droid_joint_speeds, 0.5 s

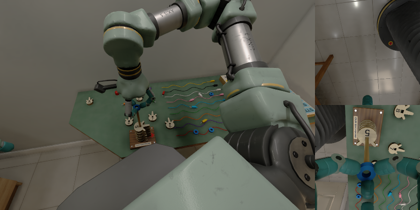R joints 113 38 -99 130 -103 99 -71, 359 -141 242, 0 0 -100, 65 -76 0, 20, tips 0 -19 132, 16 9 132, -15 8 132. L joints 125 54 -94 126 -101 120 -58, 348 241 339, 0 0 -100, 0 -100 0, 142, tips 0 82 147, 71 -41 147, -71 -41 147. Torso joints 327. Base. Head -34 50. Camera 89 -43 597, 53 -36 -77, -56 -83 0

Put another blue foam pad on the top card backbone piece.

[-0.04, 0.00, -0.02, 0.02, -0.04, -0.03, 0.03, 0.97, 0.000, 0.000, 0.000, 0.000, 0.000, 0.000, 0.000, 0.000, 0.000, 0.00, 0.00, 0.00, 0.00, 0.00, 0.00, 0.00, 0.00, 0.000, 0.000, 0.000, 0.000, 0.000, 0.000, 0.000, 0.000, 0.000, 0.000, 0.000, 0.000, 0.000, 0.00, 0.00]
